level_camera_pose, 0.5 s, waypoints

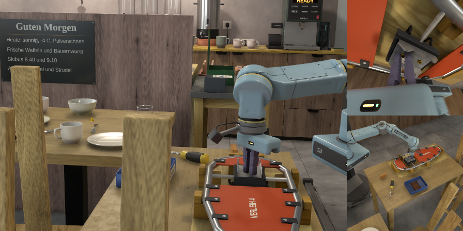R 183 371 1136, -1 100 0, -56 0 83, 8. Base. Camera 445, 0 21 98, 100 -2 0
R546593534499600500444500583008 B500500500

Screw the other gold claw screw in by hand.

R545593534499600500406500535023
